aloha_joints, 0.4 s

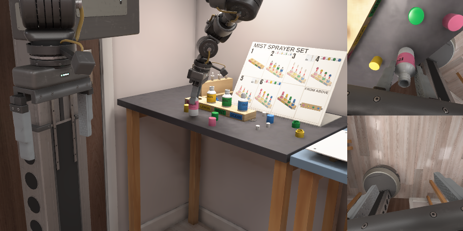R joints -49 125 24 114 -54 9 139, 432 -463 231, 0 0 -100, 0 -100 0, 110. L joints 82 2 129 132 59 -20 156, 214 413 74, -20 -5 -98, 22 -98 0, 37. Torso joints 881. Base. Camera 880 -860 447, -49 82 -29, 86 51 1
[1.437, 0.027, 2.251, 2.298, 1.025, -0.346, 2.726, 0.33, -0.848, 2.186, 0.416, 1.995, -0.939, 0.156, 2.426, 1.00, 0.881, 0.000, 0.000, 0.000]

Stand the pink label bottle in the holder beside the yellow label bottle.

[1.491, 0.305, 2.099, 2.251, 1.075, -0.206, 2.463, 0.00, -0.848, 2.187, 0.417, 1.996, -0.940, 0.155, 2.429, 1.00, 0.881, 0.000, 0.000, 0.000]
